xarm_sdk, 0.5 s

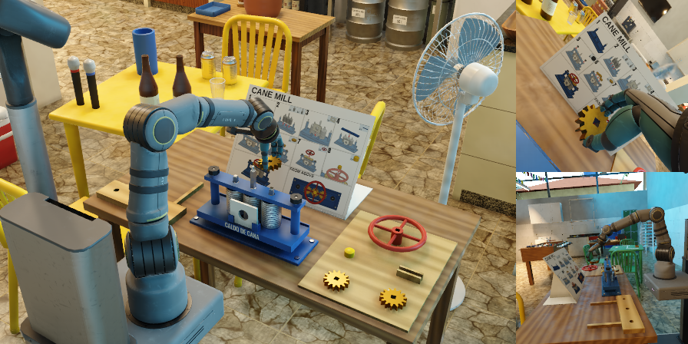R 530 -10 175, 0 -1 -100, 99 10 0, 45, tips 13 10 105, 18 67 105, 4 67 105. Base. Camera -652 -720 985, 72 46 -52, 53 -85 0
arm.set_servo_cartesian([530.0, -9.6, 174.8, -180.0, 0.4, 96.0])
arm.set_gripper_position(470)
arm.move_thumb(12.9, 9.8, 104.7)
arm.move_index(17.7, 67.2, 105.0)
arm.move_middle(3.8, 66.8, 105.2)
base.move(0.0, 0.0, 0.0)

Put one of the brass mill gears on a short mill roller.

arm.set_servo_cartesian([448.0, 41.0, 183.2, -179.7, -0.2, 98.1])
arm.set_gripper_position(318)
arm.move_thumb(13.8, 29.5, 101.7)
arm.move_index(17.7, 56.0, 103.4)
arm.move_middle(3.7, 58.0, 103.4)
base.move(-0.1, -0.1, 0.0)
